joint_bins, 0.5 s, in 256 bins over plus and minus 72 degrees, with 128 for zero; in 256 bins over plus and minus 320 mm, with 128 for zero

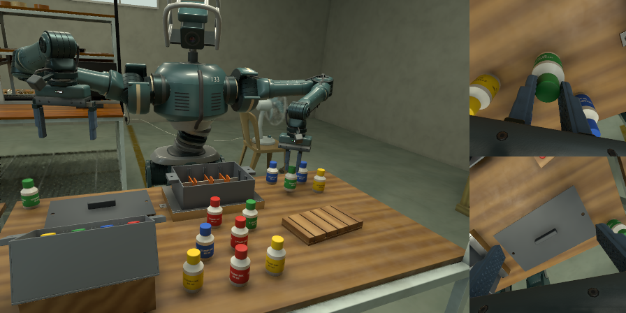R joints 144 74 -128 104 -74 102 -137, 388 -412 275, 0 -1 -100, -29 -96 1, 110. L joints 112 72 -121 128 -91 79 14, 344 294 105, 0 1 -100, -65 -76 -1, 27. Torso joints 409. Base. Camera 1243 -318 492, -87 37 -32, 37 93 6

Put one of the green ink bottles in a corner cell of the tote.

128 128 128 128 128 128 128 255 146 119 143 125 154 147 132 48 128 128 128 128
